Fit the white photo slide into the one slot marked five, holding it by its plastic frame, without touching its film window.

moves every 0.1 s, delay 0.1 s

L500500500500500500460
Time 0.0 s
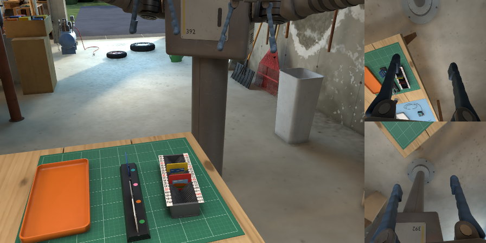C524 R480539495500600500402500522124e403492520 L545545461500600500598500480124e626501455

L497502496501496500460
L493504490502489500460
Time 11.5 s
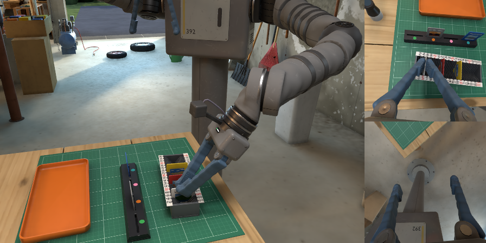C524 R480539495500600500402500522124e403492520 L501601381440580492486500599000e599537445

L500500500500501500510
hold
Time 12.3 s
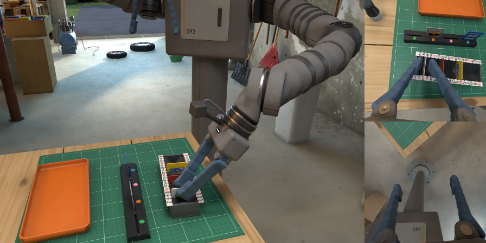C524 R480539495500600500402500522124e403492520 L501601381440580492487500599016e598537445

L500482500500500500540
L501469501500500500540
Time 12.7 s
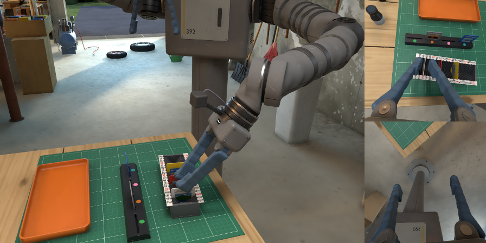C524 R480539495500600500402500522124e403492520 L501594381440580492487500599016e599535444

L510448519500500500540
L514453527500500500540
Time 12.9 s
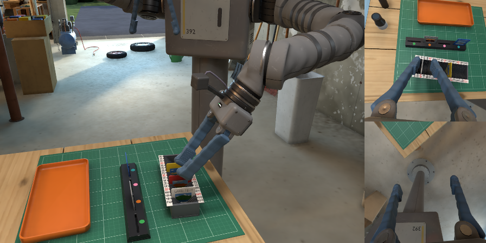C524 R480539495500600500402500522124e403492520 L502584384440580492486500599054e604528445

L515460529501500500526
L513471525
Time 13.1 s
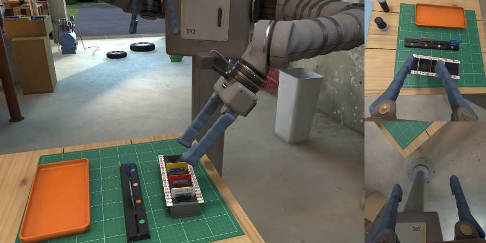C524 R480539495500600500402500522124e403492520 L504579387440580491486500599056e607526445

L509480519
L505489511
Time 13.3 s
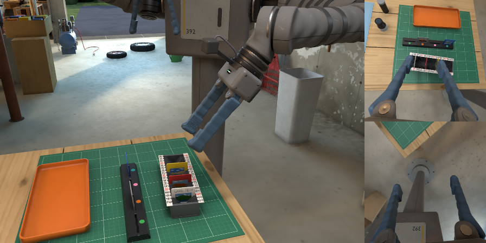C524 R480539495500600500402500522124e403492520 L506574391440580492486500599075e611524446

hold
hold
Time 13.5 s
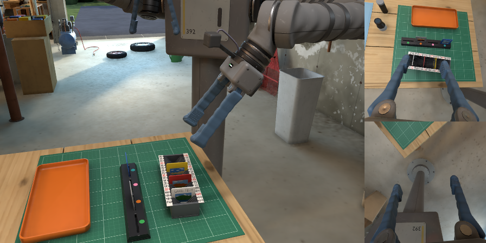C524 R480539495500600500402500522124e403492520 L507572393440580492486500599080e614522447

hold
hold
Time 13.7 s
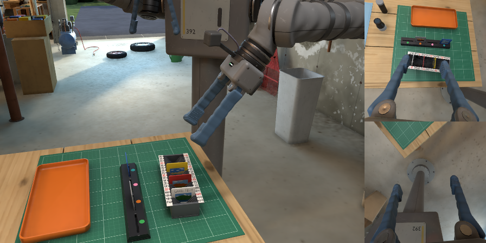C524 R480539495500600500402500522124e403492520 L507572393440580492486499599080e614522447

hold
hold
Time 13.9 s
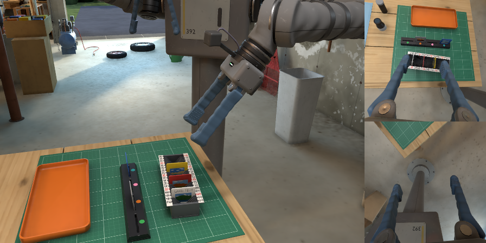C524 R480539495500600500402500522124e403492520 L507572393440580492486499599080e614522447

hold
hold
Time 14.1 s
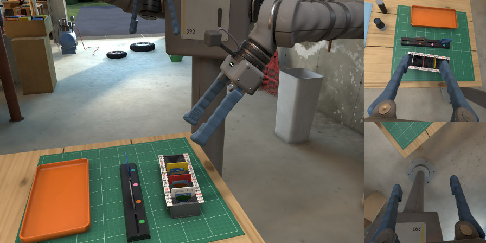C524 R480539495500600500402500522124e403492520 L507572393440580492486499599080e614522447

hold
hold
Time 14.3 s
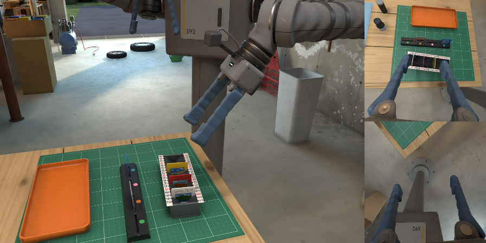C524 R480539495500600500402500522124e403492520 L507572393440580492486499599080e614522447

done
